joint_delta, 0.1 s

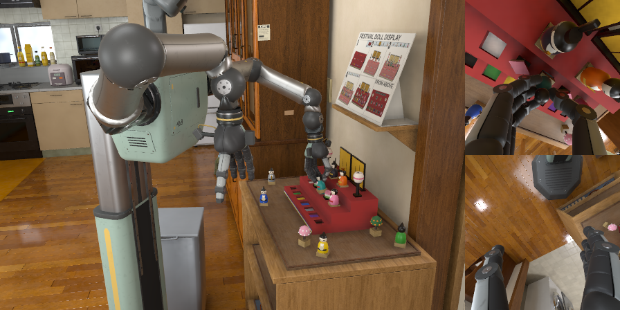R joints 121 48 -95 144 -84 27 97, 336 -185 369, 0 0 -100, 0 100 0, 126, tips 0 -75 145, 23 74 147, 0 74 147, -23 74 147. L joints 102 84 -122 106 -62 -6 -98, 434 496 144, 14 -3 -99, 88 -46 14, 16, tips 0 18 145, 23 -10 146, 0 -16 147, -23 -9 146. Torso joints 779. Base. Camera 674 -1021 727, -35 88 -30, 93 36 -4

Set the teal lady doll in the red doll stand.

R500500500499500500499500 L500502501502497499499485t500495498i500500500m500507498r500500500 B500500500
